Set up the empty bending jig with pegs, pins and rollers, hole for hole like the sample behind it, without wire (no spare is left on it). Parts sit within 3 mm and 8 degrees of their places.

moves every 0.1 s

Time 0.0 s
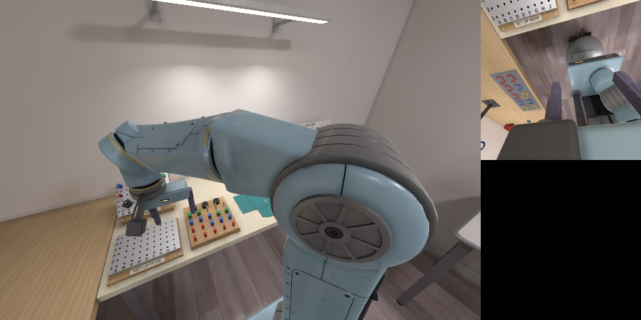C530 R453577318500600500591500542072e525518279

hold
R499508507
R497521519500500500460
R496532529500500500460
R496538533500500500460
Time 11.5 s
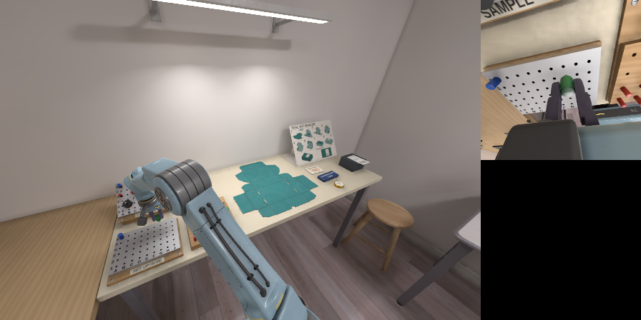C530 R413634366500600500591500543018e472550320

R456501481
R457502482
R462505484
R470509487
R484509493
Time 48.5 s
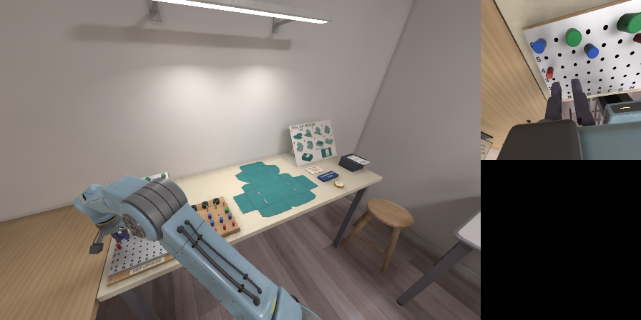C530 R394634343500600500591500542015e461555309

R551497516
R552499515
R551499515
R552500516
R552500516
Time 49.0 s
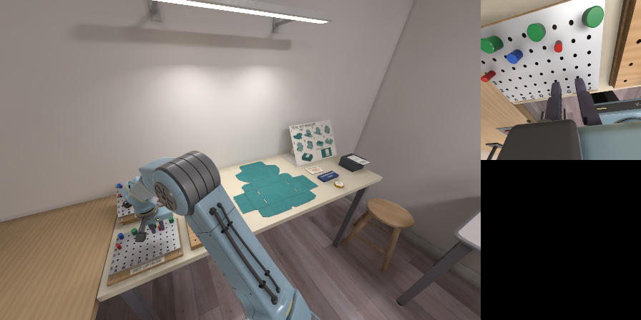C530 R422633352500600500591500543020e478541312

R551500516
R551500516
R551500516
R551500515
R547503514
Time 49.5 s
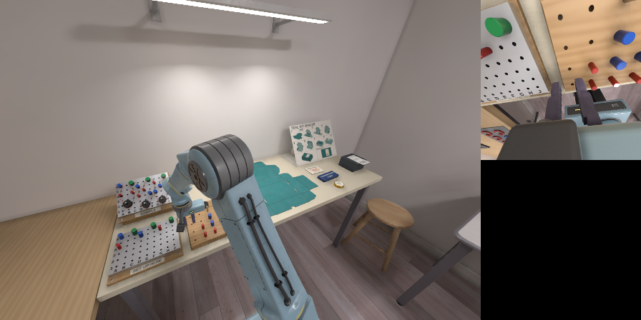C530 R450634361500600500591500542020e494533313

R540507513
R528510509
R512510503
R502508500
R500505500
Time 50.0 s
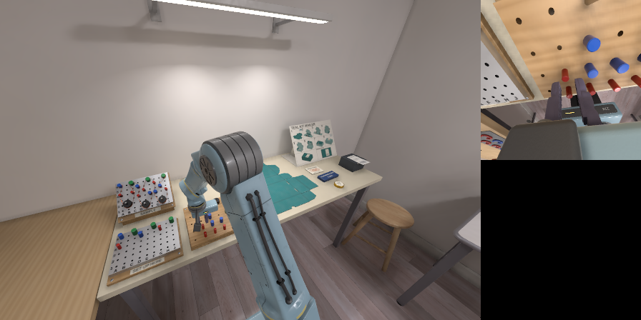C530 R460638364500600500591500542020e499532316

R500503500
hold
hold
hold
R500507501
R500514501
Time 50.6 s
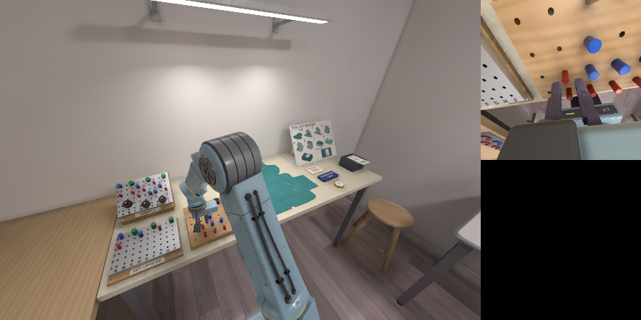C530 R460640364500600501591500543020e498533317

R501515500
R501511500500500500480
R501506501
hold
hold
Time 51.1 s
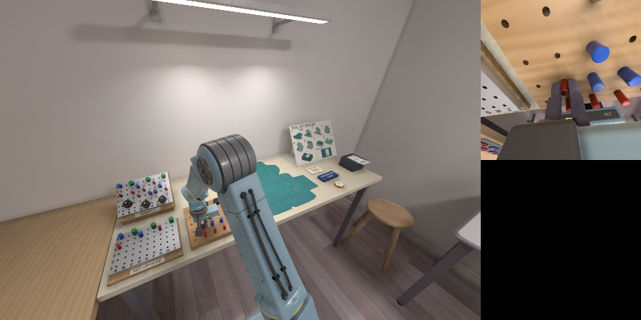C530 R460645364500600500591500542011e496535319

R500499500
R500492500
R499483499
R489477496
R476477494
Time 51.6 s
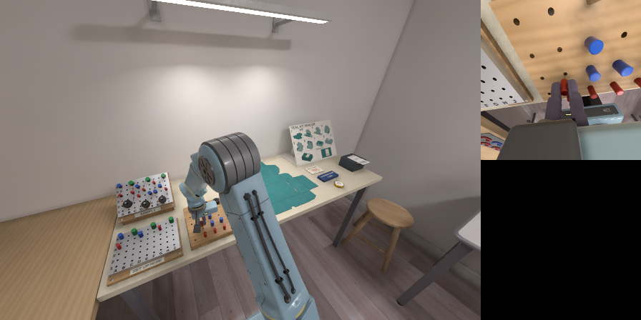C530 R458638363500600500591500542010e497533316

R464484491
R457492488
R454497487
R453499487
R453500487e472513495
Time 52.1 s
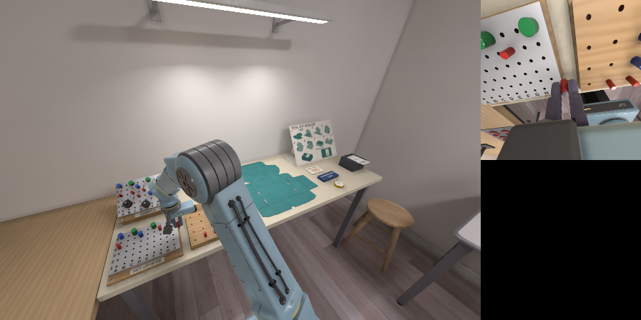C530 R435633357500600500591500542010e487536313

R453501487
R452501486
R454500488
R453500487
R453502487
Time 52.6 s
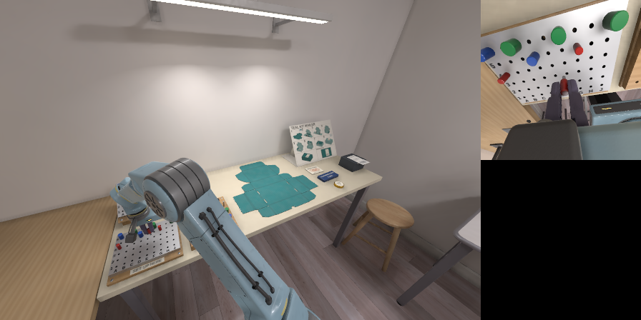C530 R409634349500600500591500542010e471546311

R460506489
R469509491
R483510495
R495509499
R500506501
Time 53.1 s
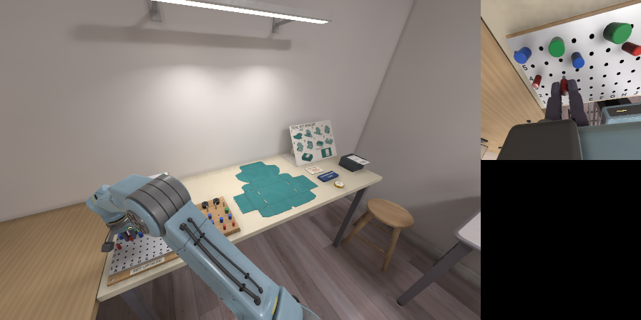C530 R396638345500600500591500543010e462555310

R500504500
hold
hold
hold
R500502500
R500504500
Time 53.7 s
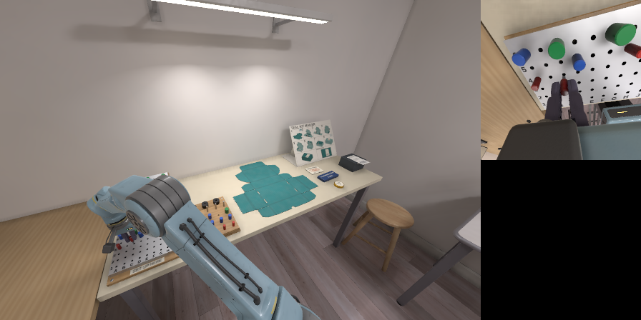C530 R396639345500600500591500542010e462555311

R500506500
R500507500
R500509500
R500510500
R500506500
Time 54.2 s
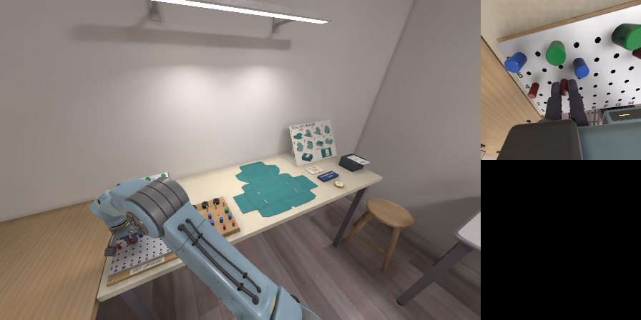C530 R396644345500600500591500542010e461557311

hold
hold
R500500500500500500510
R500500500500500500505
hold
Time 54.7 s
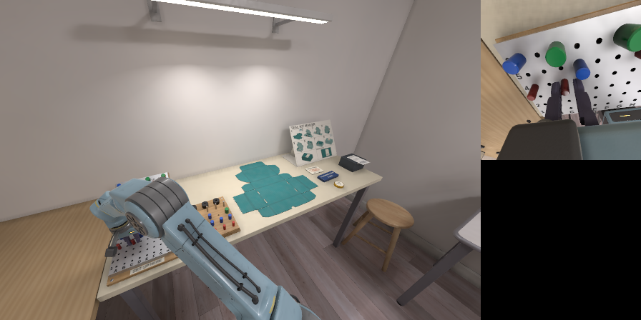C530 R396644345500600500591500542020e461557311

hold
hold
hold
R500499500
R499496500
R499488500
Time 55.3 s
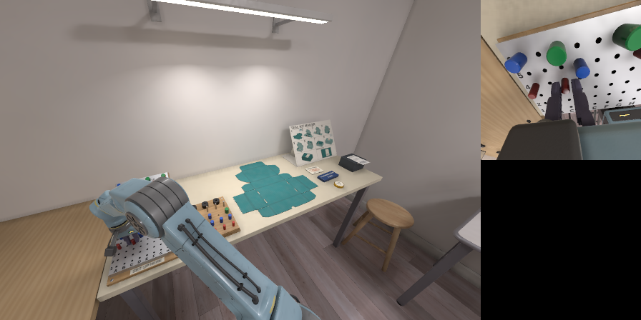C530 R395643345500600500591500542015e461557311

R499477499
R512475501
R534482504
R551490507500500500505
R554496506
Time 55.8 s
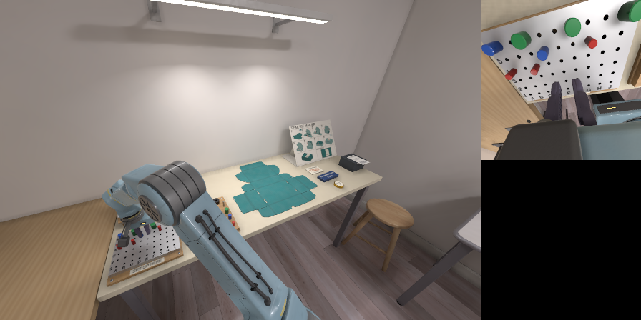C530 R411633347500600500591500543020e471545310

R554499507
R555500507
R556500507
R554500506
R554500507
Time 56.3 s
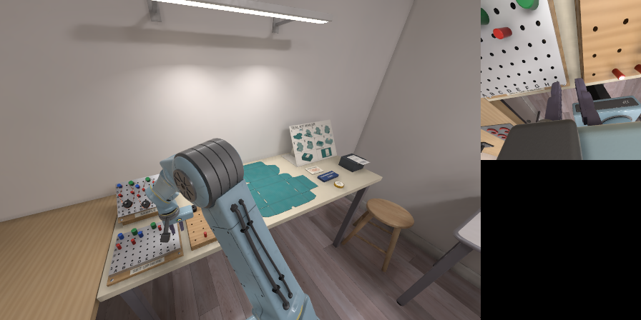C530 R442633351500600500590500543020e489533309

R555500507
R552503506
R545507505
R530510504
R512510502
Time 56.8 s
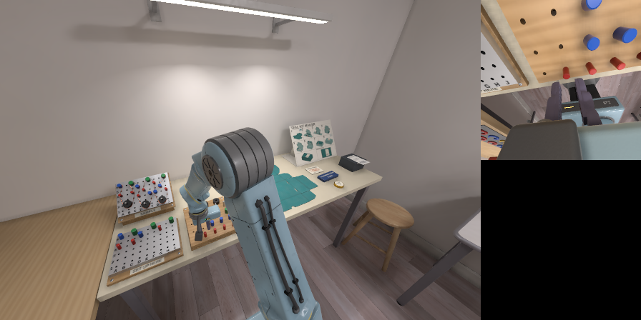C530 R464636354500600500591500542020e501528309

R502508500
R499505500
hold
R500501500
hold
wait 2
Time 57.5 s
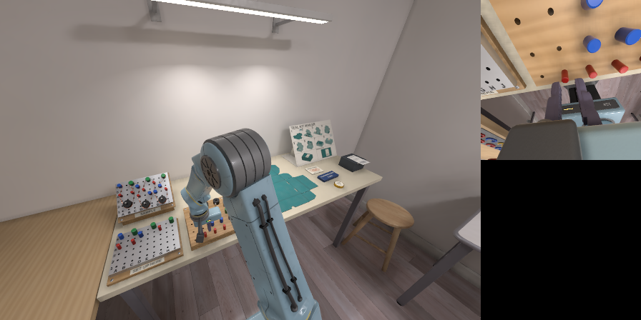C530 R464639354500600500591500543020e501529310

R500507500
R500515500
R500515500
R501510500500500500480
R501506500
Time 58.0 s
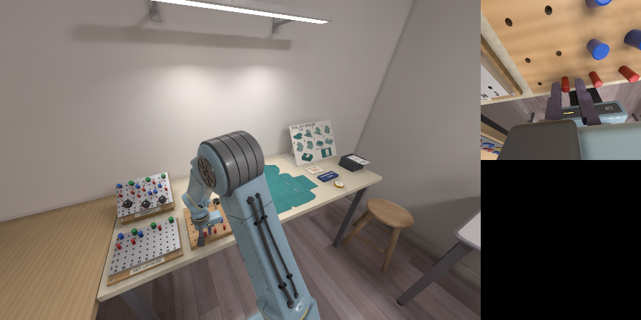C530 R465644354500600500590500543017e498531313

R501502501
hold
R501499501
R500492500
R498484500
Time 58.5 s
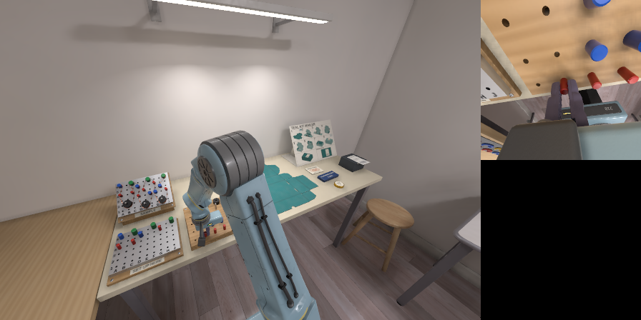C530 R465643355500600500590500543010e499531312

R487478499
R474477498
R462484498
R453492498
R450498497
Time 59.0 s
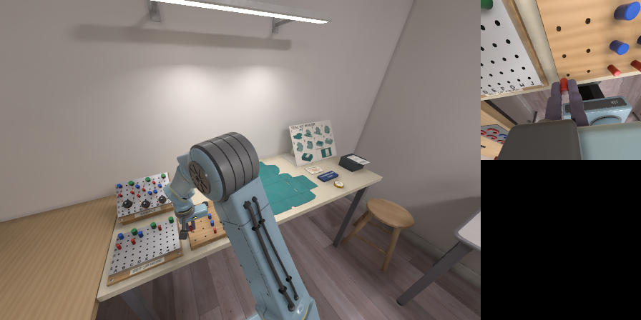C530 R449634354500600500590499543010e494531309

R451499496
R449500497
R449501497
R450501497
R452502497
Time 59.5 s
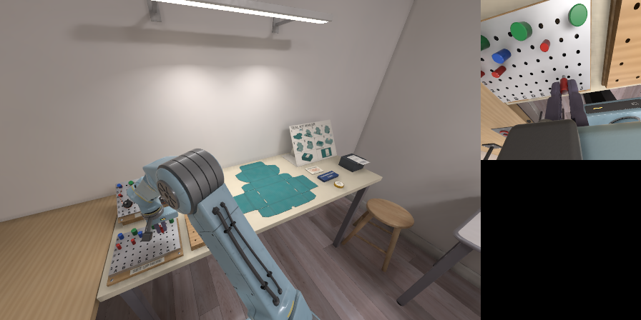C530 R421634352500600500590499543010e478541311

R457505498
R466508498
R482510499
R494510500
R500506501
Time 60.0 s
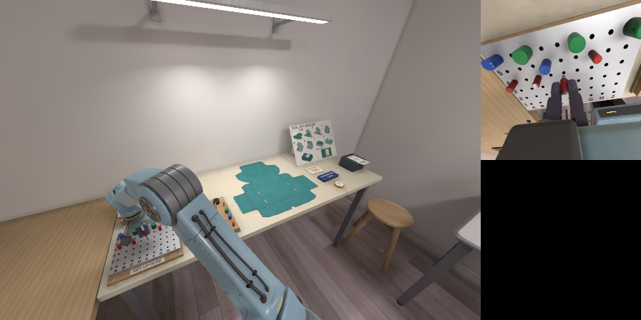C530 R406638351500600500590500543010e468549313

R501503500
hold
R500501500
hold
hold
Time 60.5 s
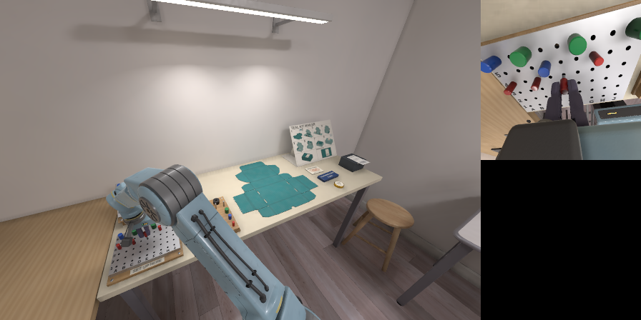C530 R406639351500600500590500543010e468550313

R500501500
R500503500
R500506500
R501507499
R500509499
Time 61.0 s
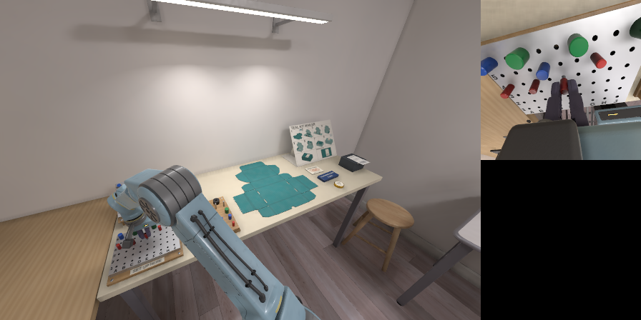C530 R407642350500600500590500543010e468550313

R500511500
R500507500
hold
hold
R500501501500500500510
R500501501500500500505
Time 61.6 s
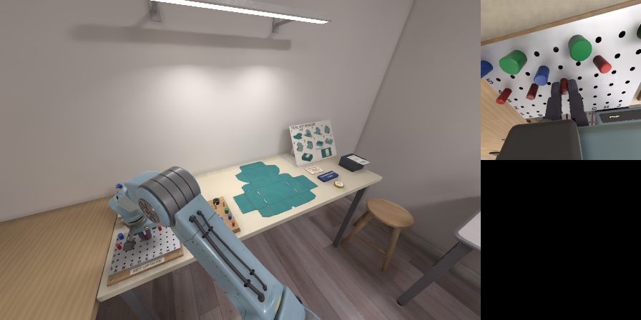C530 R407644350500600500590500543010e467551314

hold
R500500500
R500498500
R499495500
R499491500
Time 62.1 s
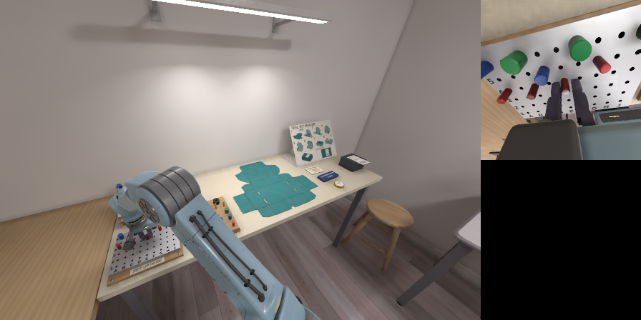C530 R406643350500600500590500543015e467551314

R499487499
R508481503
R522475510
R536477517500501500509
R545487520
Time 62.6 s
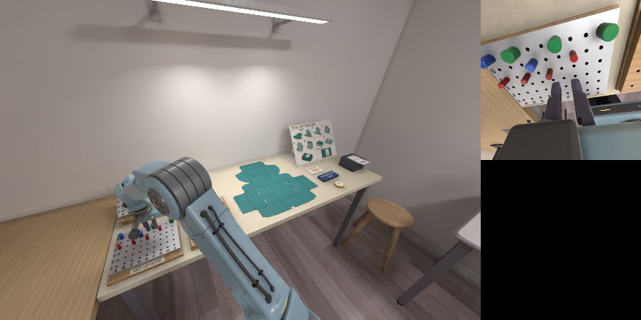C530 R415633355500600501591500542015e475544313

R548496522
R549499523
R550499523
R550500522
R550501523
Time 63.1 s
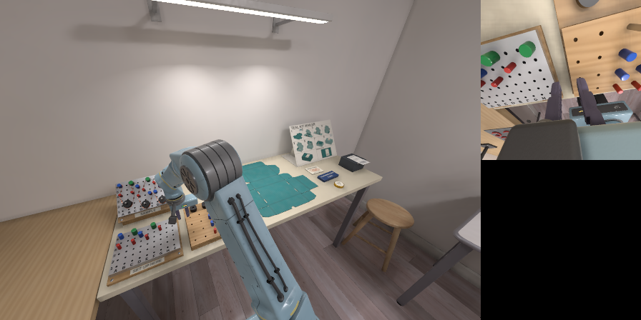C530 R440631366500600500591500542023e490536317

R550502523
R545506521
R537512517
R524514511
R511513505
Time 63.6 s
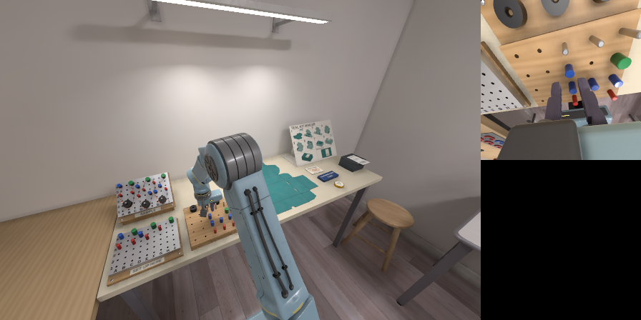C530 R464636377500600500591500542024e499535322

R502509501
R499505500500499500500
R500502499
hold
R499500500
